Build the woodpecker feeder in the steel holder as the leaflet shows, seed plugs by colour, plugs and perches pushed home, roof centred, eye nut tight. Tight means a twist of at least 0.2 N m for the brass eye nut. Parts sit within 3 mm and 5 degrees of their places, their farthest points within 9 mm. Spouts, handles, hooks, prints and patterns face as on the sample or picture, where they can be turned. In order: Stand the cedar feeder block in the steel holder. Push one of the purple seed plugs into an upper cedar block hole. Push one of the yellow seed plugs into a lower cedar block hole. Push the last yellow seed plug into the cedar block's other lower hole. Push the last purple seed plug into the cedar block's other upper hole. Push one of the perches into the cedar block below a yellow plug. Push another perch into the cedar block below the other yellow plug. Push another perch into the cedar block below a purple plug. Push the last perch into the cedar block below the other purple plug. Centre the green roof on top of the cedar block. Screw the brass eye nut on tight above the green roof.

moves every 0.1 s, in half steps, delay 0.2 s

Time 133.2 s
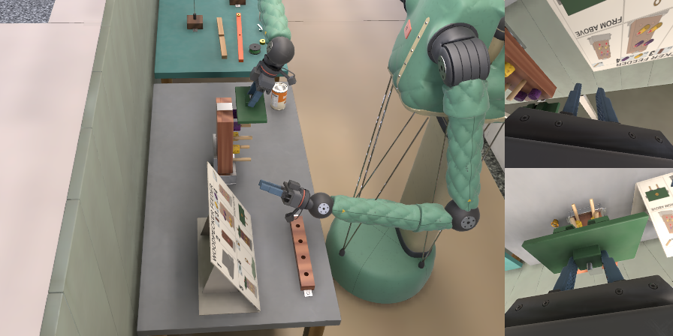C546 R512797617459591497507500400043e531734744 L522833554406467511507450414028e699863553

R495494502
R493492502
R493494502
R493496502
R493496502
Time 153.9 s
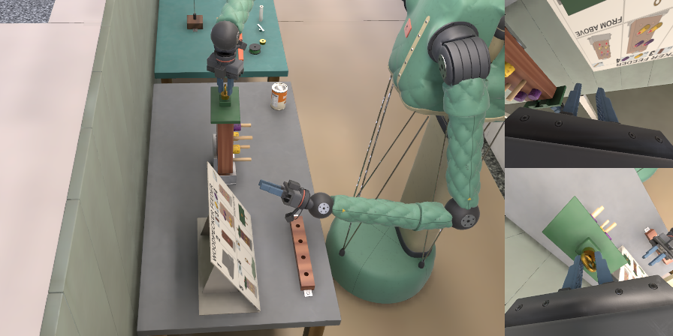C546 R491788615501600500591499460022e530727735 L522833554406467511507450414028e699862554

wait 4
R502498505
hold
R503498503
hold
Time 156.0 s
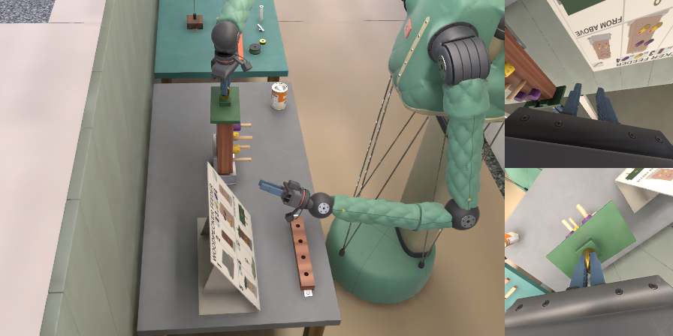C546 R491788615500600499452500413006e530723735 L522833554406467511507450414028e699862554

R503498503502604501500e501490496
R502498505500606500500
R502498505500604500500e501484492
R502498505502606501500
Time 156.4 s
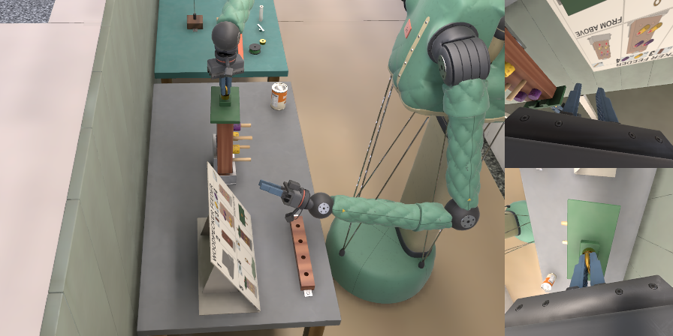C546 R491788615500600499404499473006e530720735 L522833554406467511507450414028e699863554

R503498503503604499500
R502498505501604498500e501488492
R502498505501604498500
R503498503503604499500e501486490
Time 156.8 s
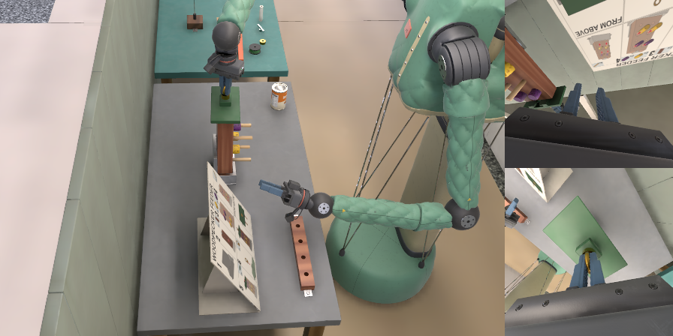C546 R491788615499600500413500549006e531718735 L522833554406467511507450414028e699863554

R503498503503606499500
R503498503501606498500e501484490
R503498503500604500500
R505498504500604500500e501486490
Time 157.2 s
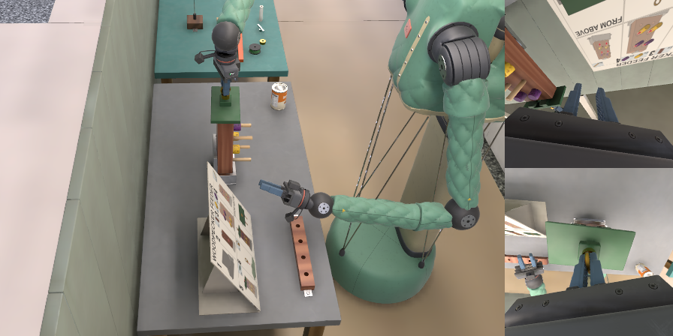C546 R491788616500600500472500596006e531714734 L522833554406467511507450414028e699862554

R505498504501604498500e502484488
R503498503501606498500
R503498503500606500500e502484488
R503498503500604500500
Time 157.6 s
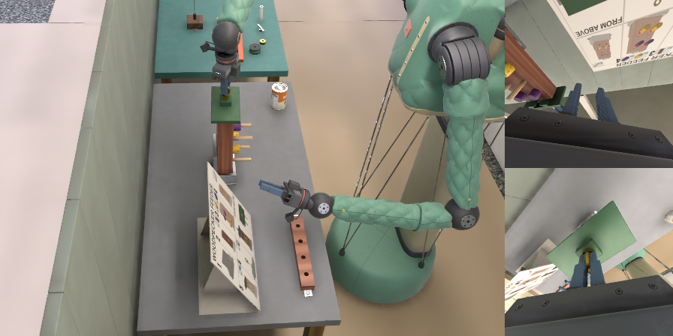C546 R491788616500600500547500588006e532709733 L522833554406467511507450414028e699863554

R504498501501606498500e504480489
R504498501498600499500
R504498501500562500500
hold
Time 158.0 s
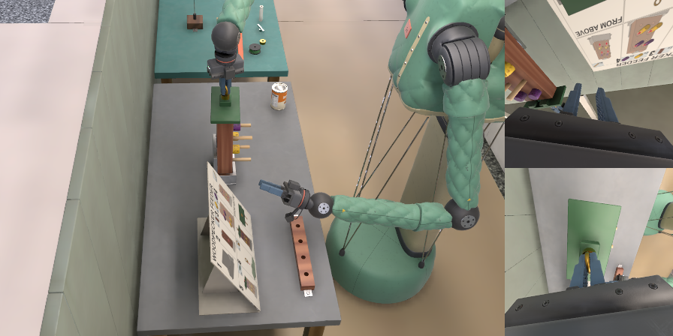C546 R491789616500600501596500528006e533705731 L522833554406467511507450414028e699863554

R501498503498504499500
hold
hold
R502498501500500500514
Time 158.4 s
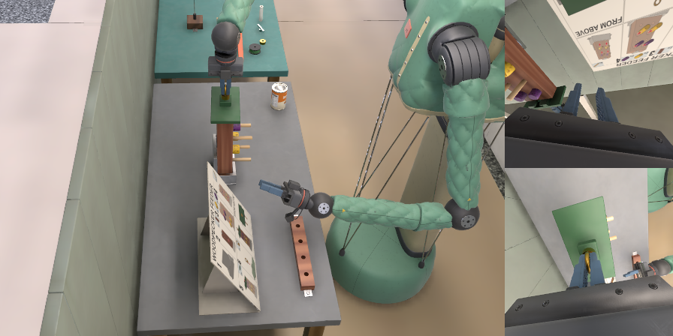C546 R491789616500600501600500501006e533703731 L522833554406467511507450414028e699863554

hold
hold
hold
R503496503498500499522
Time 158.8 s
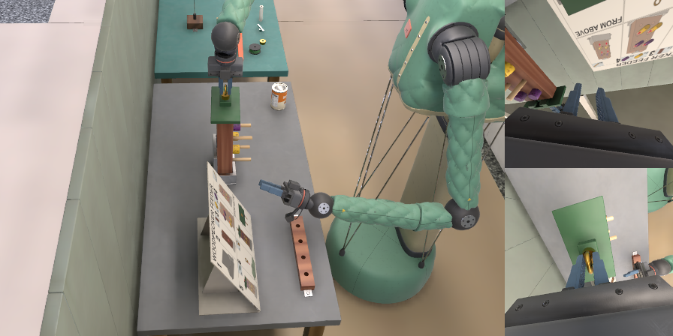C546 R491789616500600501600500501020e533703730 L522833554406467511507450414028e699863554

hold
hold
hold
R501498503500492500500
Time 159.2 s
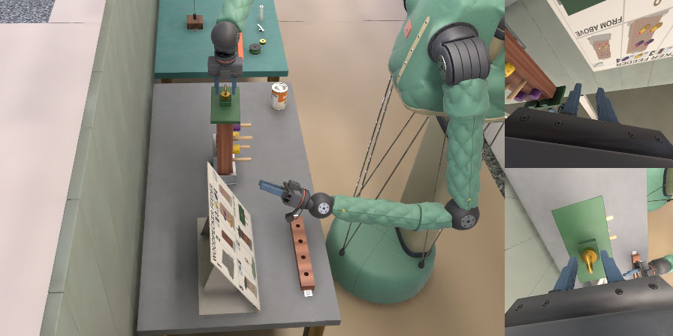C546 R491788616501600500600499501042e533704731 L522833554406467511507450414028e699863554

R503498503500456500500e497510497
R503498503499418502500
R501498503499400502500e495524502
R501500504500394500500
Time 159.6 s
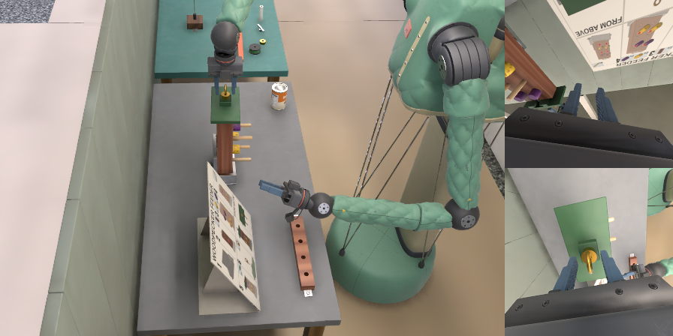C546 R491788616501600500599499515042e533704731 L522833554406467511507450414028e699863554

R503498503500394500500e494526500
R503498503500396500500
R502498501500398500500e496524501
R504500501500396500500
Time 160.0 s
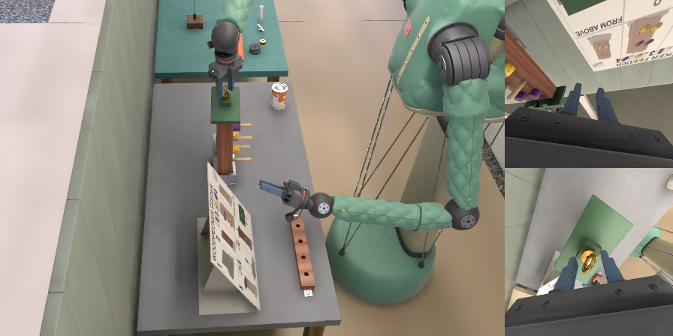C546 R491789616500600500561500580042e532709733 L522833554406467511507450414028e699863554

R501498503500394500500e496518499
R501498503500394500500
R503498503500394500500e497518501
R503500503500394500500
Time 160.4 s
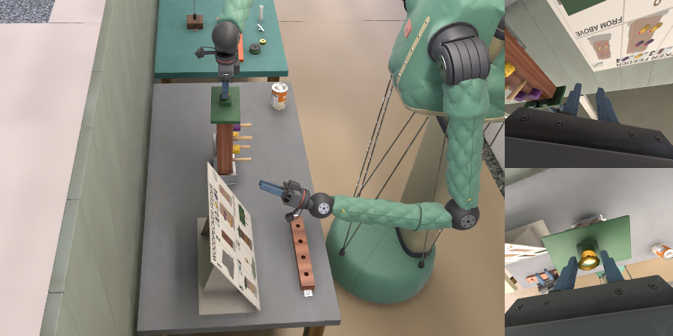C546 R491788616500600500488500599042e531713733 L522833554406467511507450414028e699862554

R501496503500394500500e497518497
R501498503500394500500
R504498501500394500500e498514499
R503498503500396500500
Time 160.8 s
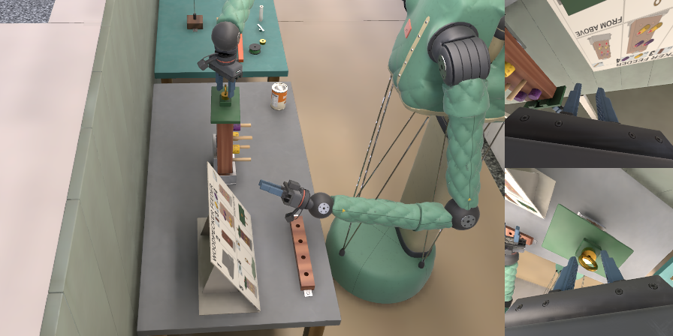C546 R491788616500600500422500562042e531717734 L522833554406467511507450414028e699863554

R501496503499396502500e498514499
R501500503498396499500
R503498503500396500500e498516499
R503498503500394500500
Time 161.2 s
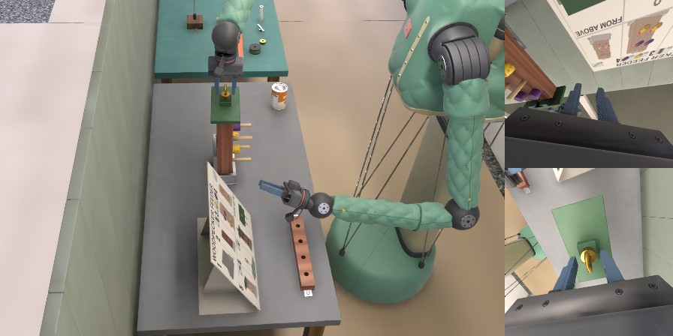C546 R491788616500600500401500488042e531720735 L522833554406467511507450414028e699863554

R504498501500394500500e499510497
R503500503500396500500
R501496503499396502500e498512495
R501498503500394500500
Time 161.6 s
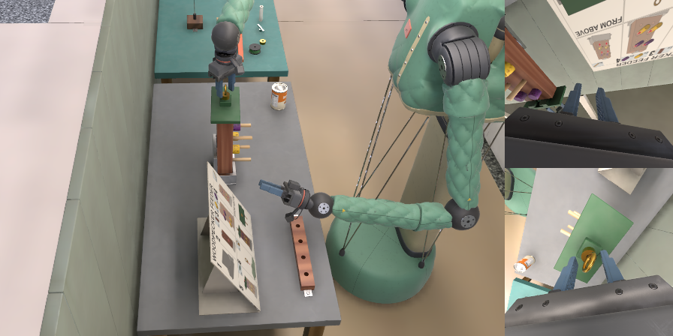C546 R491789616500600500438500422042e530722735 L522833554406467511507450414028e699863554

R501496503500394500500e499512497
R503498503498394499500
R503498503498394499500e499508497
R503500503500396500480
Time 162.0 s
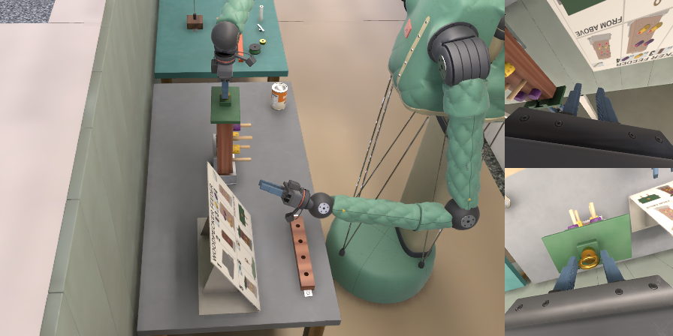C546 R491788616500600500510500401042e530725735 L522833554406467511507450414028e699863554

R504496501499396502500e498506493
R504500501500402500500
R501496503500436500500
R501498503500476500500
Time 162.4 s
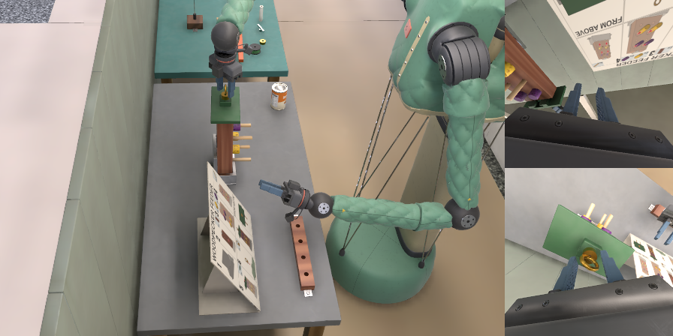C546 R491789616501600500577500436038e530726735 L522833554406467511507450414028e699863554

hold
hold
hold
hold
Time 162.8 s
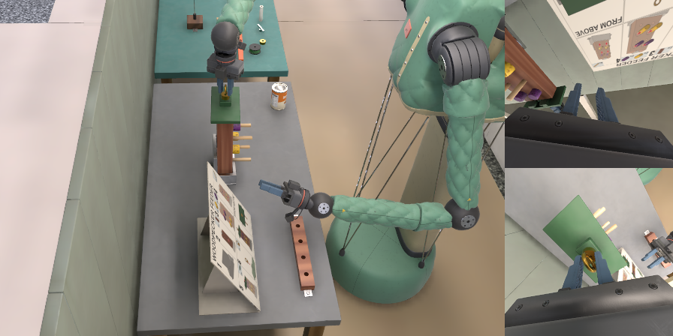C546 R491789616501600500592500461022e530727735 L522833554406467511507450414028e699863554

R503498503500544500478e499498496
R503498503500586500500
R501498503499602502500e499494496
R501498503499604502500
R501498503500604500500e501494498
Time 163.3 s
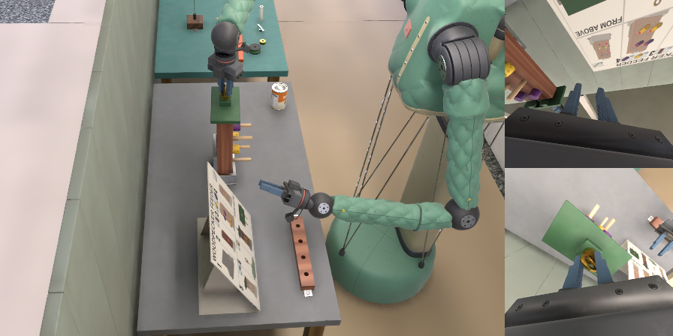C546 R491789616501600500575500434012e530727735 L522833554406467511507450414028e699863554

R503498503500606500500
R503498503500604500500e501494498
R503498503500606500500
R503498503500606500500e500488494
